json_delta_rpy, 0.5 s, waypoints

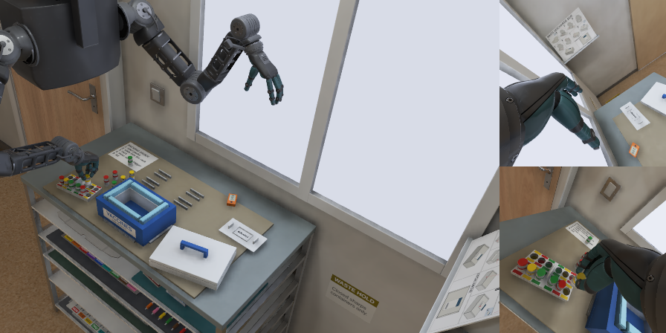R 79 -48 120, -4 0 -100, -23 97 1, 11, tips 15 34 124, 24 59 126, 6 61 125, -10 42 56. L 546 342 525, 0 0 -100, -100 0 0, 96, tips 15 12 123, 21 -106 124, 4 -106 125, -13 -107 122. Base. Camera 1332 -798 1270, -45 66 -60, 77 63 11

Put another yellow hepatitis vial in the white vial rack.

{"right": {"position": {"x": 5.9, "y": -6.9, "z": -5.1}, "rotation": {"roll": -0.1, "pitch": 0.0, "yaw": 0.1}, "grip": 0.00, "thumb": {"thumb_x": 1.4, "thumb_y": 10.9, "thumb_z": -3.2}, "index": {"index_x": -1.4, "index_y": -6.6, "index_z": -2.1}, "middle": {"middle_x": 0.5, "middle_y": -4.6, "middle_z": -1.9}, "ring": {"ring_x": 0.0, "ring_y": 0.1, "ring_z": -0.1}}, "left": {"position": {"x": -0.2, "y": 0.7, "z": -0.6}}, "base": {"forward": -0.3, "left": -0.1, "turn_left": 0.0}}
